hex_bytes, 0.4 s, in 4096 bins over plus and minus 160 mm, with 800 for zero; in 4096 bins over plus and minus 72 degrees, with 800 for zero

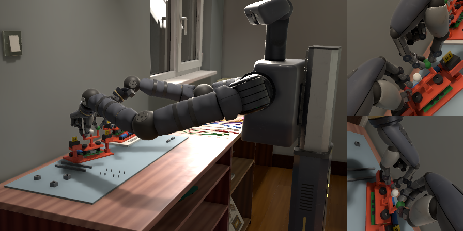R -305 410 1698, -21 98 -5, -94 -22 -28, 5, tips 15 38 123, 24 59 125, 6 57 125, -10 41 62, -21 40 56. L -351 431 1642, -6 98 20, 54 20 -82, 3, tips 16 -41 122, 24 -56 125, 6 -61 126, -10 -41 62, -21 -40 56. Base. Camera 551, 0 21 98, 100 -2 0

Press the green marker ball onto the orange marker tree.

7E48647E181680A801FFF8008008008008008008008008008008008008008008007E279C7E97EF80E7FEFFF800800800800800800800800800800800800800800800800800800
